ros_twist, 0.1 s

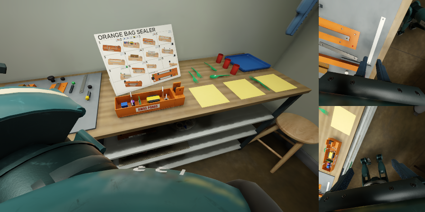R 412 -66 384, 0 0 -100, 0 -100 0, 110. L 22 619 136, 0 0 -100, -56 -83 0, 26. Base. Head 34 46. Camera 96 46 434, 57 39 -72, 57 -82 0

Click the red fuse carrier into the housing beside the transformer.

right_twist: {linear: {x: 0.000, y: 0.000, z: 0.000}, angular: {x: 0.00, y: 0.00, z: 0.00}}
right_gripper: {position: 0.110}
left_twist: {linear: {x: -0.187, y: 0.140, z: -0.001}, angular: {x: -0.02, y: -0.02, z: 0.04}}
left_gripper: {position: 0.026}
cmd_vel: {linear: {x: 0.000, y: 0.000}, angular: {z: 0.00}}
head: {pan: 0.00, tilt: 0.00}
